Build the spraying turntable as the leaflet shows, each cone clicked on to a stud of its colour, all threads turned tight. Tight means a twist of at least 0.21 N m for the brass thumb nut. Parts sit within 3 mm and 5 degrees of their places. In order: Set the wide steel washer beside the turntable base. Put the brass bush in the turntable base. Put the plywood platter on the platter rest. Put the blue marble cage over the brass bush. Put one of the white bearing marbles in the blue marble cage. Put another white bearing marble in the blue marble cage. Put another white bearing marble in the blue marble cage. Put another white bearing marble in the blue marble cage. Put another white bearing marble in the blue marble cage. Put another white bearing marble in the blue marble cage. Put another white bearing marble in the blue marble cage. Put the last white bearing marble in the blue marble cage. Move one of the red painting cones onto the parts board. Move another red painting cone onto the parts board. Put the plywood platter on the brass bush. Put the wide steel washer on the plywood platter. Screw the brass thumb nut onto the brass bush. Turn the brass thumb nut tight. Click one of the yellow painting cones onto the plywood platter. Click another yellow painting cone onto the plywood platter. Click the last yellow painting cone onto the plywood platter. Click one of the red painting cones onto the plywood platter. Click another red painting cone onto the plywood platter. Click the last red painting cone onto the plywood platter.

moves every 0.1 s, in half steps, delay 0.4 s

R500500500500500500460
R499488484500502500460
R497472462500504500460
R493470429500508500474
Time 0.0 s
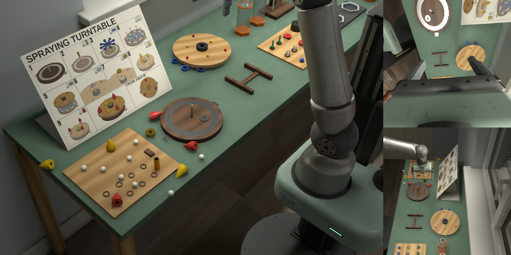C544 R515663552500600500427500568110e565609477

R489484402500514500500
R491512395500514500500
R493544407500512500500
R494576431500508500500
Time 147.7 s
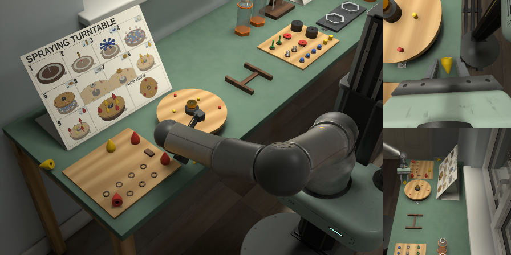C544 R508740474534582546580500440042e542653386

R499500501500496500500
R496500501500492500500
hold
hold
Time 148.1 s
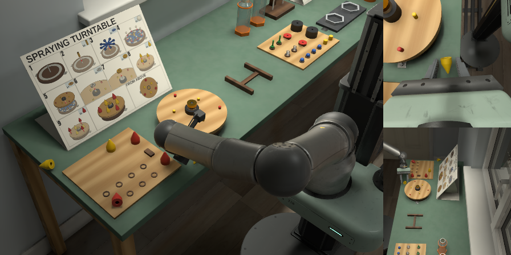C544 R508740474534582546580500440042e542653386

R500500500500500500481
hold
hold
hold
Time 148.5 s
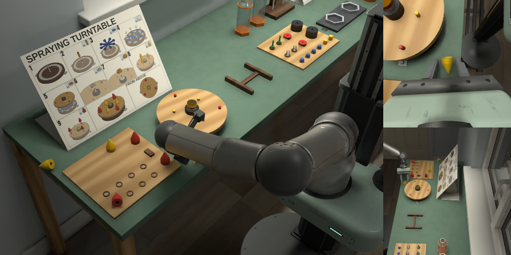C544 R507740475533582547582500443042e542653386

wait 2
R500472511494498503500
R501442524489498508500
R502422542478496515500
R502416557470494521500
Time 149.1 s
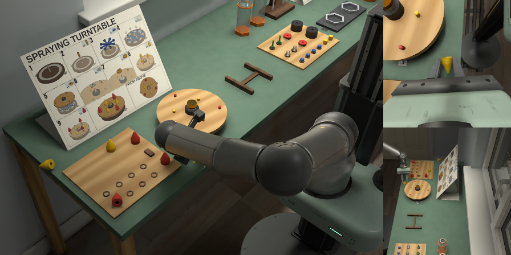C544 R507740475533582547582500443027e542653386

R503424575461494523500
R503440584456494526500e521394649
R501466579457494525500e510426643
R503488569461492523500e502452632
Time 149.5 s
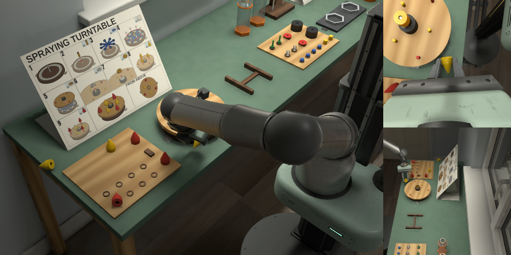C544 R507724483522591534584500446027e547633400

R501496565463494522500
R500496564463494522500
R502496562464494520500
R503496564466494519500
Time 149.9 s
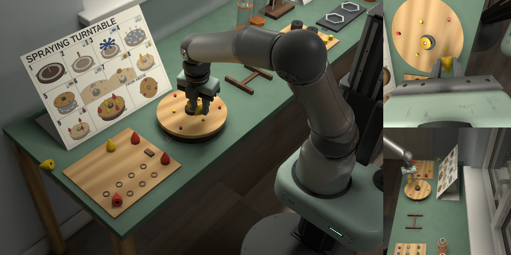C544 R508716500503600503587499451027e550616431

R504498565463494519500
R504500568460494519500
R506500572459494520500
R505510578454494522500
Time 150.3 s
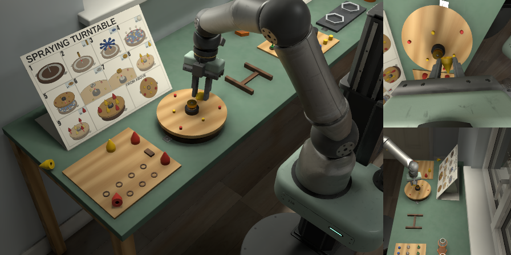C544 R508715514488596475589499455027e545615455

R507530585450494523500
R508554586450494520500e491612667
R510574577456494517500e526606660
R507576557469496513500e548584631
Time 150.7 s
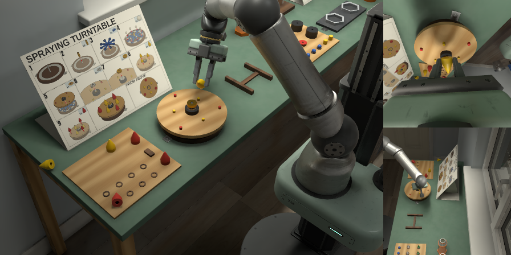C544 R508715530477580445592499461027e534627482

R506566538480500508500e546564591
R502554520490500504500e534546559
R500546508496500501500e521528533
R500530500
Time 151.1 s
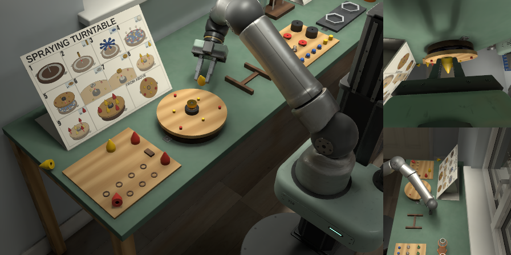C544 R510730546471555421594500466027e538650516

R500514500
R500504500500500500515
hold
hold
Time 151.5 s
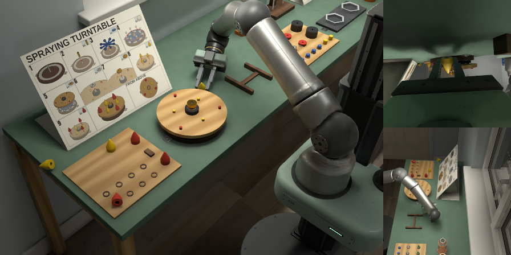C544 R510739549470550418594500466027e543657525

hold
hold
hold
R501498501520500492500
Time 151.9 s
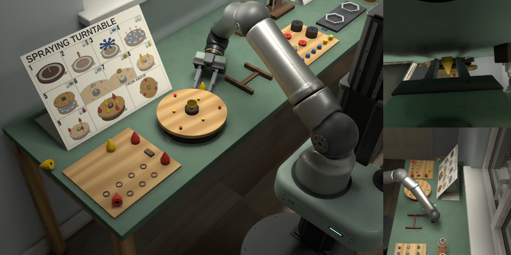C544 R510740549470549418594500466042e543658526

R501500501541500485500
R501500501554500481500
R501504504558500477500
R501502504561500477500
R501504504563500476500
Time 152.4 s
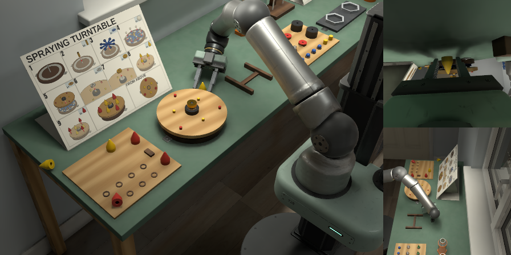C544 R510740549473563427594500466042e541651520

R501504504563500476500
R501504504558498477500
R501502504547500483500
R500500503531500489500
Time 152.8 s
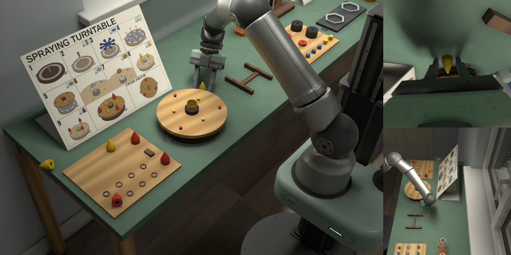C544 R511741550484589458594500465042e537638505

R500500503516500493500
hold
hold
hold
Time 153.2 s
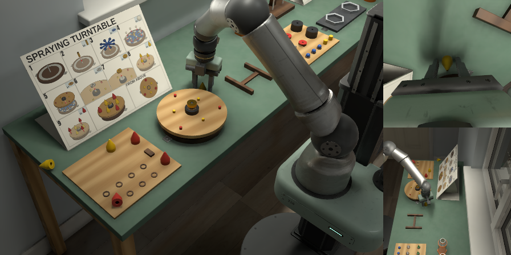C544 R511741551499600498594500466042e533629482

R499500499500500500460
R499500499500500500460
R500500500500500500472
hold
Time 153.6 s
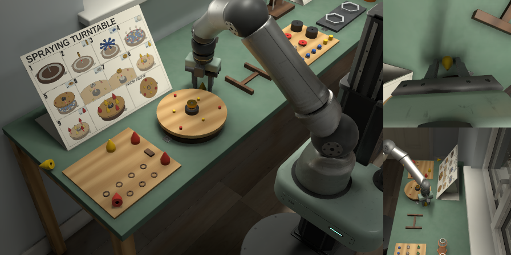C544 R511741551500600500594500466042e532629481

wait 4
R499466493
R496430484
R494404470
R488398456
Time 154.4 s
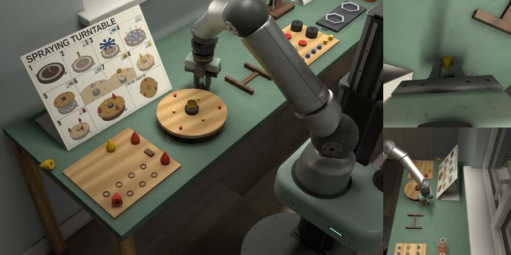C544 R511741551500600500594500466027e532629481

R483428428
R479472409
R483508428
R492528463
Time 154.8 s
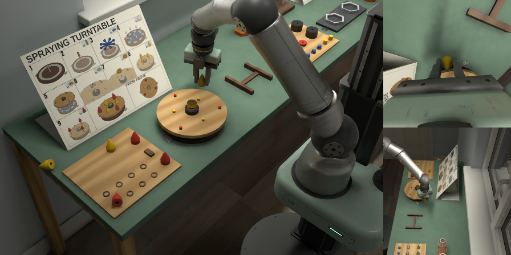C544 R510725546500600500594500466027e540620471

R496524487
hold
hold
hold
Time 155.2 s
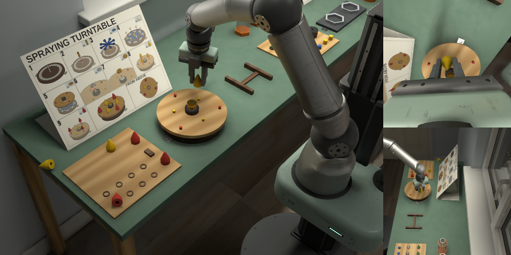C544 R506719531500600501594500466027e545615463

hold
R504516490
R510530482
R507530485
R503526494
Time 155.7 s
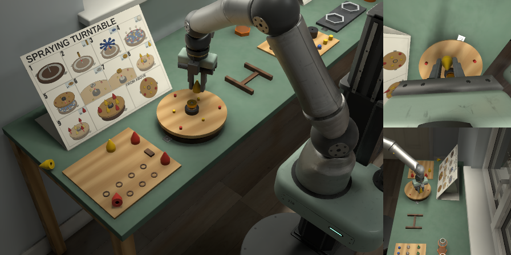C544 R506722529500600500594500466027e544616463

R500516500
hold
hold
R494512503
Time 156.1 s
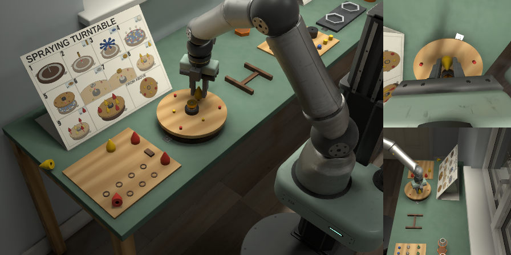C544 R507728527500600500594500466027e543617463

R490524504
R493526501
R496528501
R499530499
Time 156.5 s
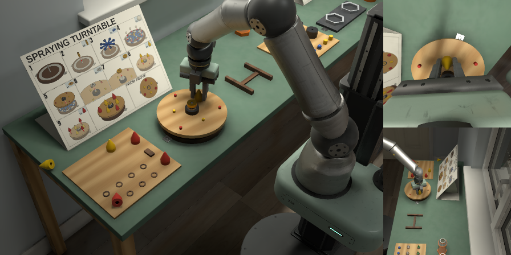C544 R507729527500600500594500466027e542617463

R500532500
R501530499
hold
R501520499
